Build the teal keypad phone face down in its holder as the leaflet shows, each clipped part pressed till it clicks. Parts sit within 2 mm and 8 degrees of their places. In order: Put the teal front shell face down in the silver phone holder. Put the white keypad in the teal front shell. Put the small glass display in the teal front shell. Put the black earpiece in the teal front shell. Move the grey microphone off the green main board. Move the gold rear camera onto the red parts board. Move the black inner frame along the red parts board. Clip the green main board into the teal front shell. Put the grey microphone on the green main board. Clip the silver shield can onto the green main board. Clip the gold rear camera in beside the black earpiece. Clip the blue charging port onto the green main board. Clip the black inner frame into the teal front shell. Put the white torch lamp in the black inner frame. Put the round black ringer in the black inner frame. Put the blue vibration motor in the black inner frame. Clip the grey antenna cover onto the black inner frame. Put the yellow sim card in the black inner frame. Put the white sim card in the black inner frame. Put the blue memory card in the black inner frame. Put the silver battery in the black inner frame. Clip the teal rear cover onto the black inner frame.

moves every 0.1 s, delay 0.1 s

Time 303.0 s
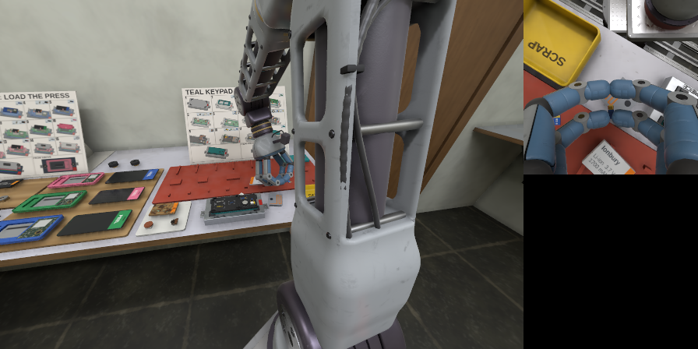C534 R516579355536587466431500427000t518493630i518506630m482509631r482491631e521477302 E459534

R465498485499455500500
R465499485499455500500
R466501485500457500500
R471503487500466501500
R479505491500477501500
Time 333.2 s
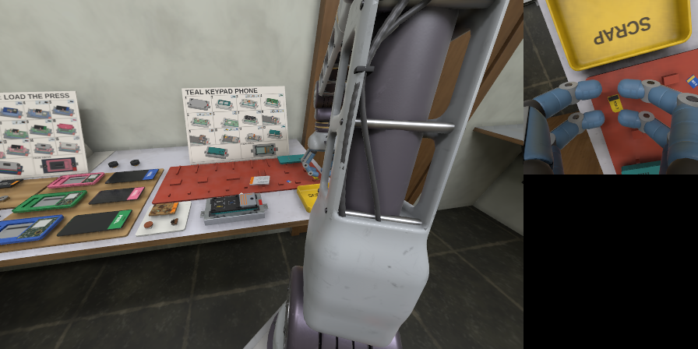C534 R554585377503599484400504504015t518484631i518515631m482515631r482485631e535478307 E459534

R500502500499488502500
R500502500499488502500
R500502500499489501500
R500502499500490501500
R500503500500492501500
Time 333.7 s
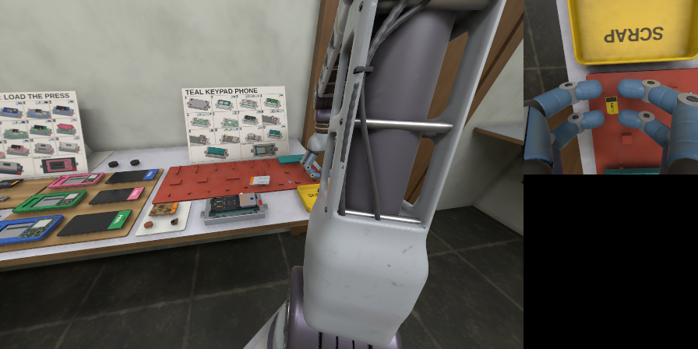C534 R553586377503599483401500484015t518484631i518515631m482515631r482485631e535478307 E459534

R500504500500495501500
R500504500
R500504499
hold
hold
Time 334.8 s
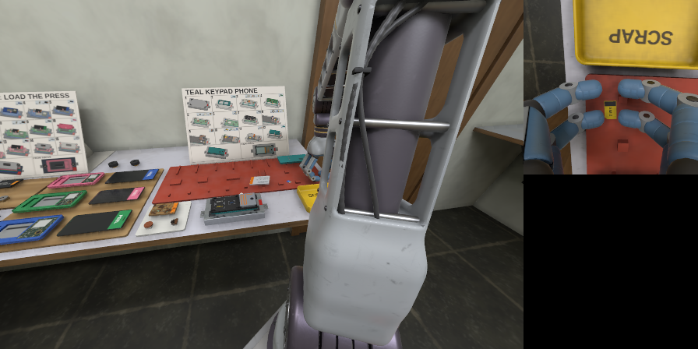C534 R553589377503599483403499476015t518484631i518515631m482515631r482485631e535479309 E459534

R500507500
R500506500
hold
hold
hold
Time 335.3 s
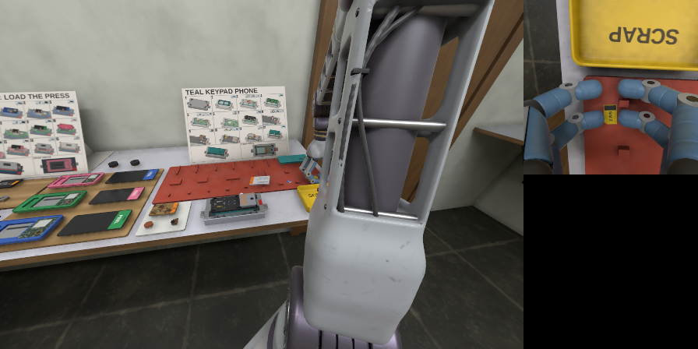C534 R553591377503599484403499476015t518484631i518515631m482515630r482485630e536479310 E459534

Rt500504500i500497500m500497501r500503501
Rt500506500i500495500m500495501r500504501
Ri500495500m500495500r500505500
Rt500504500i500495500m500495500r500505500
Rt500503500i500495500m500499500r500501500
Rt500503500i500495500
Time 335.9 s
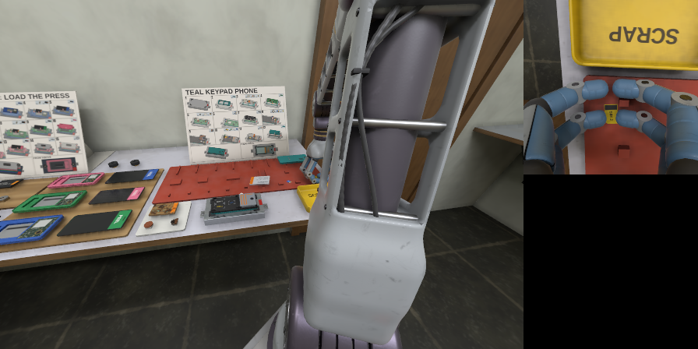C534 R554591377503599484403499476002t518491631i518509631m482513631r482487631e536479310 E459534

R500503500t500504500i500496500
Rt500499499i500499499
Rt500500498i500497497m500496498r500504498
Rm500496499r500504499
Rt500503498i500495497m500494497r500506497
Rt500502499i500497498m500495498r500505498
Rt500501500i500498500m500496499r500504499
hold
R500500500
R500498500i500498499
R500495500
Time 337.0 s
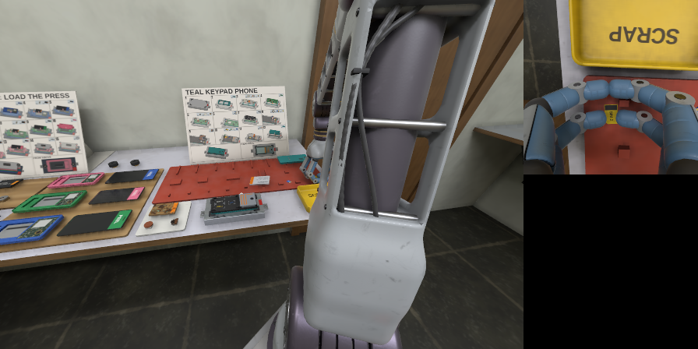C534 R554591377503599484403499476000t518492630i518505630m482513631r482487630e536479310 E459534

R500491500
hold
R500497500
hold
hold
R499492500
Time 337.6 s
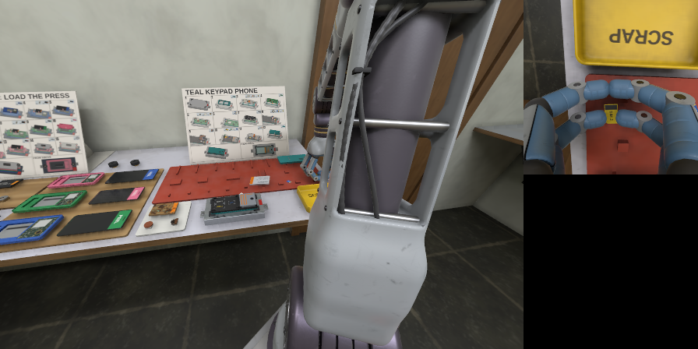C534 R554589377503599483403499476000t518492630i518505630m482513631r482487631e535479309 E459534

R497485499500502500500
R485480493500508500500
R471480486500515500500
R455484479500524500500
R445491474500531500500
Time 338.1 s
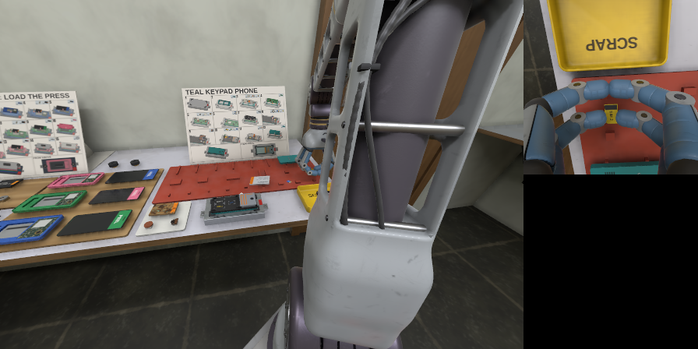C534 R546581373501599483400500490000t518492630i518505630m482513631r482487631e533477303 E459534

R439497470499535501500
R438499469500537501500
R437500470500539501500
R437500470500540501500
R438500470500540501500
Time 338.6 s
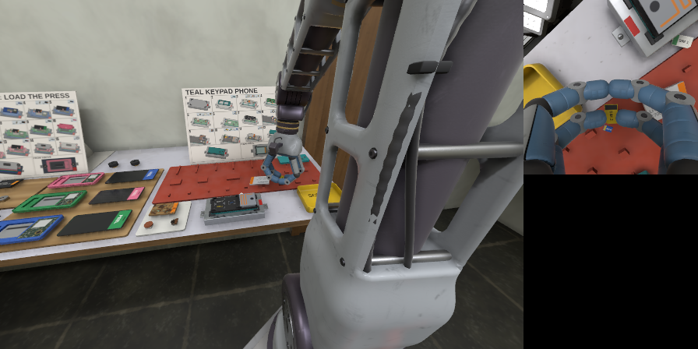C534 R515579359492599486414500551000t518492630i518505630m482513631r482487631e528474286 E459534

R438500469500539501500
R437500469500538501500
R438500470500536502500
R444501473500531502500
R452503477500525502500
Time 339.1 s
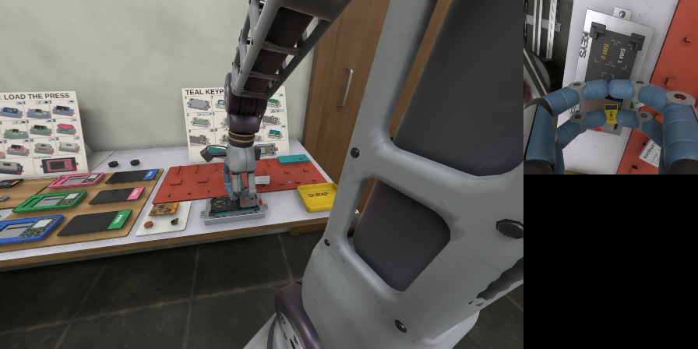C534 R484579344485599495462499593000t518492630i518505630m482513631r482487631e530473273 E459534

R466507483500517501500
R479509490500510501500
R491507496
R497503499
hold
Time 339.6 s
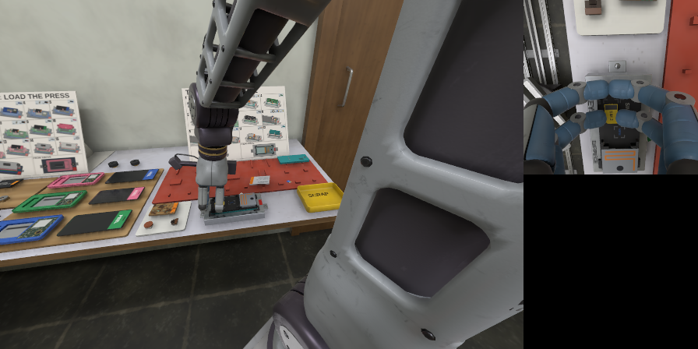C534 R471582337484599498483499599000t518492630i518505630m482513631r482487631e530473274 E459534

hold
hold
R500501500
R500504500
R500505500
R500505500
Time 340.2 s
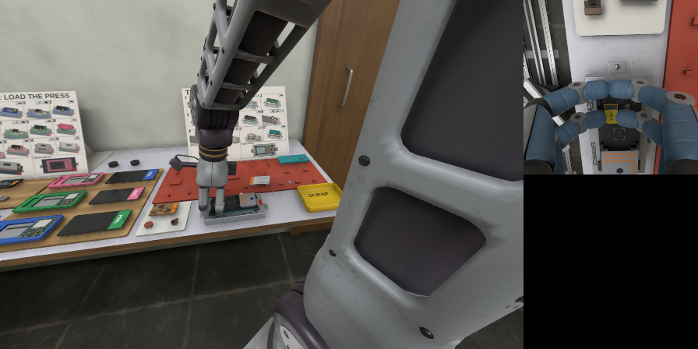C534 R471583338483599498483499598000t518492630i518505630m482513631r482487631e530473274 E459534

R500503500
R500502500
hold
hold
R500500500
R500499500
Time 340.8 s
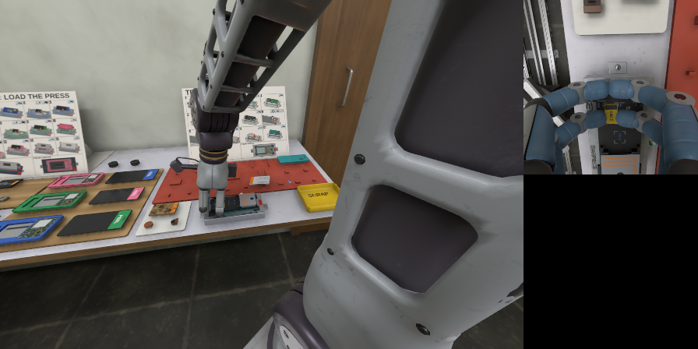C534 R471584337483599498483499598000t518492630i518505630m482513631r482487631e529473275 E459534

Rt500499500i500501500m500498499r500502499
Rt500495500i500506500m500501499r500499499
Rt500493501i500510501m500502500r500497500
Rt500494500i500509500m500503500
Rt500497500
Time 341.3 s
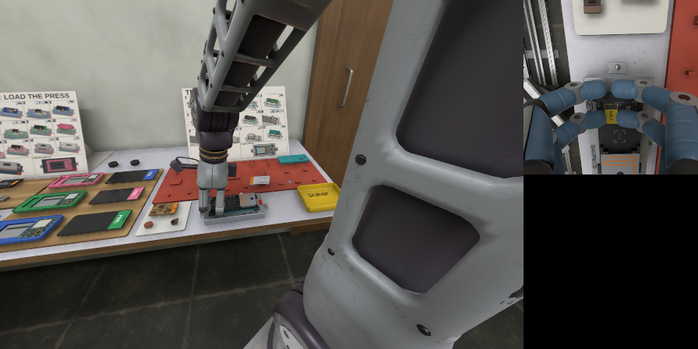C534 R471584337483599498483499598007t518488630i518510630m482513630r482486630e529473274 E459534

Ri500502500
hold
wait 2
R500494501500502500500t500497500i500503500m500503500r500497500
R502488503500507500500t500493500i500507500m500506500r500493500
R508486511500519502500t500493500i500507500m500507500r500493500
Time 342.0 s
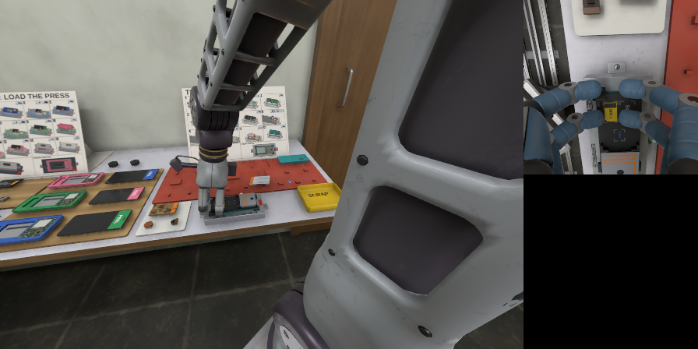C534 R471583338483599498484499599018t518483630i518517631m482517631r482483631e530473274 E459534

R514491519500532503500t500495500i500505500
R516495524500539503500r500497500
R515498523500541503500
R515500522501541503500
R515502520502542503500
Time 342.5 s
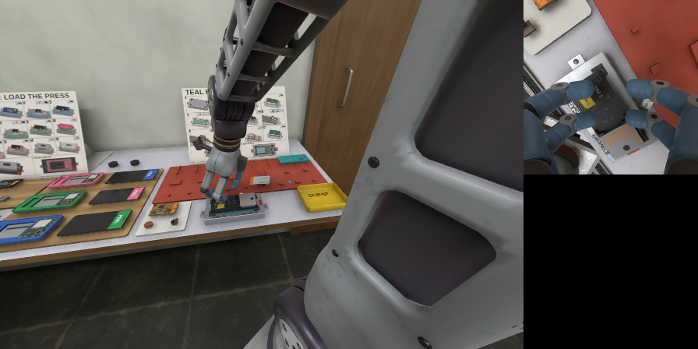C534 R478579348480598509542500591031t518476630i518523631m482523631r482477631e531473271 E459534

R514504520503542502500
R514506520503542502500
R513510521503541501500
R512514519503539501500
R508517513503530501500
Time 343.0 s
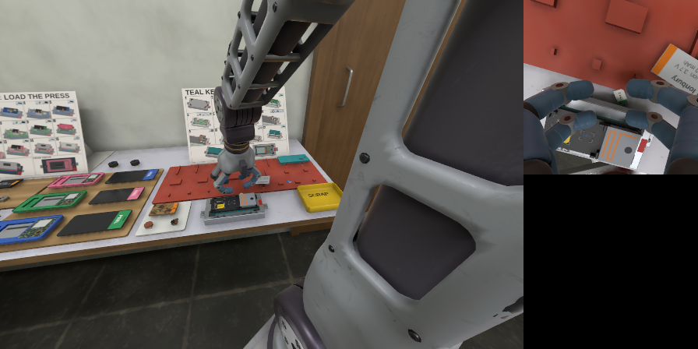C534 R485583359490596524592500540031t518476630i518523631m482523631r482476631e531473272 E459534

R504517507502520501500
R501512502501510500500
hold
hold
hold
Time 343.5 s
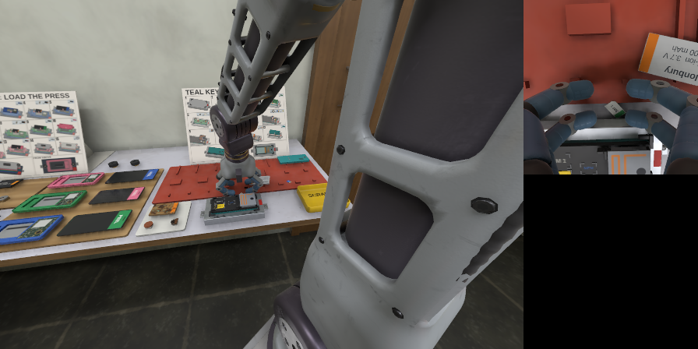C534 R487588362496596528599500516031t518476630i518523631m482523631r482476631e528473278 E459534

R500501500
R500503501
R500506501499500501500
R500506501
R500506501
R500505501500499501500
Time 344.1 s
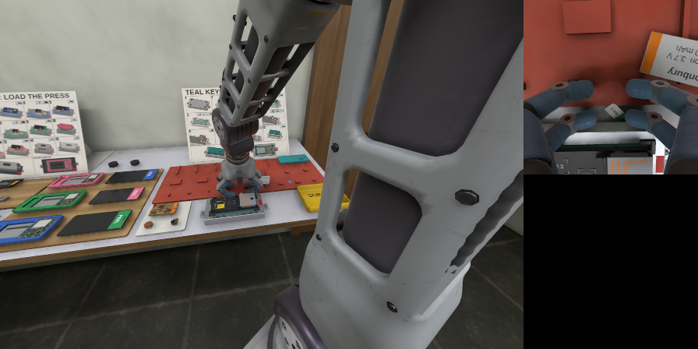C534 R487590362495596528599501516031t518476630i518523631m482523631r482476631e527473279 E459534

hold
hold
hold
Rt500504500i500498500m500498500r500502500
Rt500507500i500495500m500495500r500505500
Ri500495500m500495500r500505500
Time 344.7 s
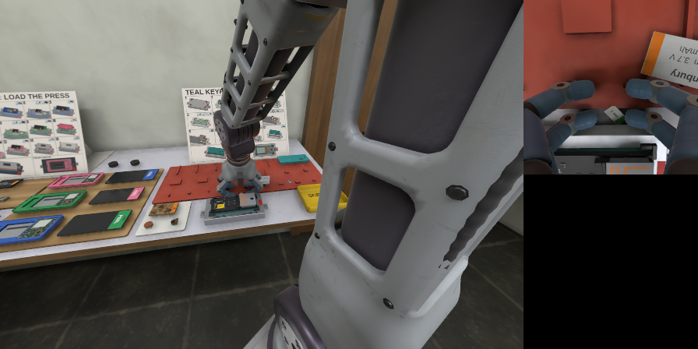C534 R487591362494596528599502517028t518479631i518522631m482522631r482477631e526473280 E459534

Ri500495500m500495500r500505500
Ri500495500m500495500r500505500
Rt500501500i500495500m500495500r500505500
Rt500502500i500495500m500495500r500505500
Rt500503500i500495500m500495500r500505500
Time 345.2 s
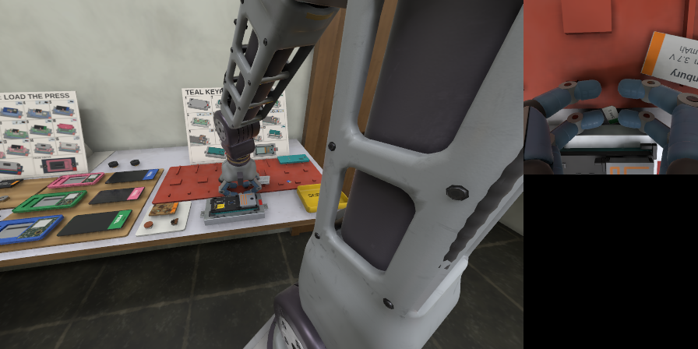C534 R487591362494596528599502517015t518484631i518514631m482515631r482485631e526473280 E459534

Rt500504500i500495500m500495500r500505500
Rt500504500i500495500m500499500r500505500
Rt500504500i500495500r500505500
Rt500504500i500495500r500505500
Rt500504500r500505500
